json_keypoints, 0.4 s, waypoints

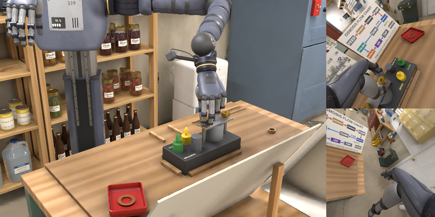R 507 -5 1224, 0 0 -100, 100 0 0, 96, tips 15 -12 123, 21 106 124, 4 106 125, -13 107 122, -28 104 102. L 516 457 980, -1 0 -100, -99 -12 1, 27, tips 15 -26 124, 24 -68 125, 7 -68 126, -10 -40 65, -22 -40 58. Base. Camera 1510 294 1445, -92 4 -40, 4 100 0
{"right": {"points": [506.8, -4.9, 1344.2, 448.7, -4.9, 1224.3, 564.7, -5.0, 1224.1], "thumb": [15.0, -12.1, 123.1], "index": [21.1, 105.7, 124.2], "middle": [4.0, 106.3, 125.3], "ring": [-12.5, 106.7, 121.6], "little": [-28.1, 104.4, 102.2]}, "left": {"points": [517.1, 457.0, 1099.8, 492.8, 454.1, 980.0, 539.6, 459.5, 979.6], "thumb": [15.1, -25.8, 124.0], "index": [23.7, -67.7, 125.4], "middle": [6.6, -68.1, 125.8], "ring": [-9.7, -40.3, 65.1], "little": [-21.7, -39.6, 58.4]}, "base": [0.0, 0.0, 0.000]}

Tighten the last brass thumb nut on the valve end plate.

{"right": {"points": [507.0, -4.6, 1344.4, 448.9, -4.6, 1224.5, 564.9, -4.6, 1224.3], "thumb": [14.9, -12.0, 123.1]}, "left": {"points": [518.3, 457.8, 1099.6, 503.1, 439.1, 979.7, 532.5, 475.2, 979.4], "thumb": [14.9, -25.6, 124.0], "middle": [6.5, -67.7, 125.7], "ring": [-9.8, -40.4, 66.0], "little": [-20.8, -38.7, 59.8]}, "base": [-0.3, 0.0, 0.000]}
